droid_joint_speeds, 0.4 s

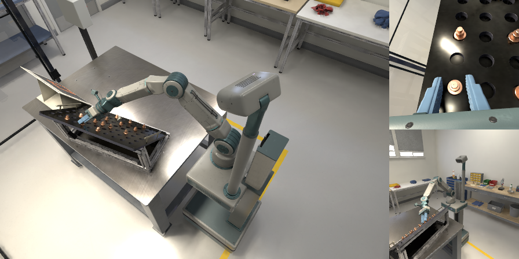R joints -7 42 19 80 71 22 130, 741 351 297, 52 71 -47, 33 -68 -66, 34. Torso joints 590. Base. Camera -199 626 1284, 35 -47 -81, -81 -59 -1

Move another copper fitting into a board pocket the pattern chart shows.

[0.00, 0.00, 0.00, 0.00, 0.00, 0.00, 0.00, 1.00, 0.000, 0.000, 0.000, 0.000]
